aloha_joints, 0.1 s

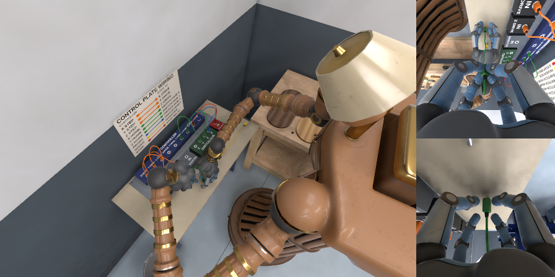R joints 30 61 -104 117 53 -64 -34, 500 147 38, 9 47 -88, -59 73 34, 44, tips 0 -31 179, 32 0 179, 0 32 179, -32 0 179. L joints 73 73 -76 128 105 -88 -85, 507 225 303, -4 -51 -86, 76 55 -36, 9, tips 0 14 177, 16 0 178, 0 -15 178, -13 0 178. Torso joints 393. Base. Camera 230 510 1221, 28 -46 -84, -86 -50 -1
[1.282, 1.282, -1.323, 2.236, 1.839, -1.535, -1.480, 0.05, 0.000, 0.014, 0.177, 0.016, 0.000, 0.178, 0.000, -0.015, 0.178, -0.013, 0.000, 0.178, 0.528, 1.067, -1.811, 2.042, 0.920, -1.109, -0.598, 0.22, 0.000, -0.031, 0.179, 0.032, 0.000, 0.179, 0.000, 0.032, 0.179, -0.032, 0.000, 0.179, 0.393, 0.000, 0.000, 0.000]

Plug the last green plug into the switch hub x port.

[1.282, 1.282, -1.323, 2.236, 1.839, -1.535, -1.481, 0.00, 0.001, -0.014, 0.156, -0.027, 0.000, 0.143, -0.003, 0.025, 0.145, 0.026, 0.001, 0.146, 0.505, 1.038, -1.799, 2.077, 0.817, -1.227, -0.402, 0.22, 0.000, -0.031, 0.179, 0.032, 0.000, 0.179, 0.000, 0.032, 0.179, -0.032, 0.000, 0.179, 0.393, 0.000, 0.000, 0.000]
